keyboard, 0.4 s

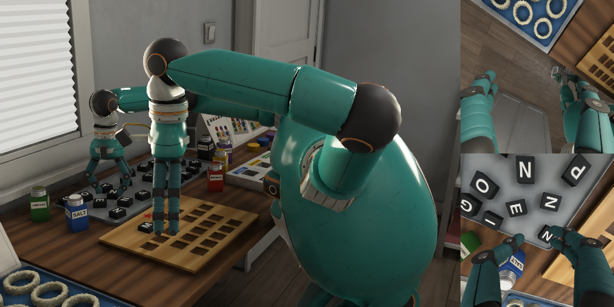R -314 530 1236, 1 100 -1, 100 -1 2, 41, tips 0 -29 145, 12 28 146, -12 29 147. L -92 348 749, 0 100 0, -2 0 100, 126, tips 0 75 145, 12 -74 147, -12 -74 147. Base. Camera 606, 1 32 95, 100 -2 0

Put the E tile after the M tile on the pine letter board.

R> a33 f19 w34 q7 x1
